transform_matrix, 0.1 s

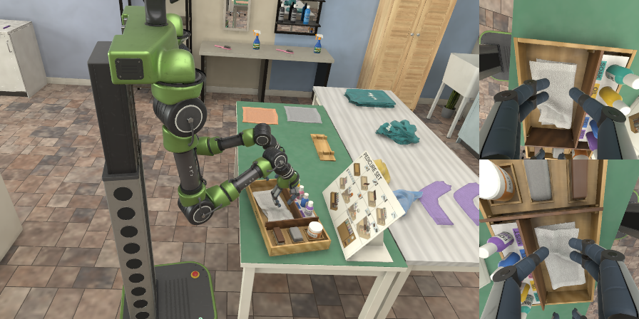R 504 -86 947, -1 0 -100, -100 0 1, 31, tips 0 -24 146, 12 23 146, -12 23 147. L 505 96 947, -1 0 -100, 100 0 -1, 30, tips 0 24 145, 12 -23 147, -12 -23 147. Base. Camera 43 -1087 1866, 21 81 -56, 98 -20 7
right matrix: 0.001 -1.000 -0.010 0.504 -1.000 -0.001 0.001 -0.086 -0.001 0.010 -1.000 0.947; gripper: 0.031; thumb: 0.000 -0.024 0.146; index: 0.012 0.023 0.146; middle: -0.012 0.023 0.147
left matrix: -0.005 1.000 -0.008 0.505 1.000 0.005 0.001 0.096 0.001 -0.008 -1.000 0.947; gripper: 0.030; thumb: 0.000 0.024 0.145; index: 0.012 -0.023 0.147; middle: -0.012 -0.023 0.147
base: 0.000 0.000 0.000

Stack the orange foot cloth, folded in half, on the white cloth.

right matrix: 0.001 -1.000 -0.016 0.498 -1.000 -0.001 -0.001 -0.092 0.001 0.016 -1.000 0.962
left matrix: 0.004 1.000 -0.017 0.498 1.000 -0.004 0.002 0.097 0.002 -0.017 -1.000 0.962
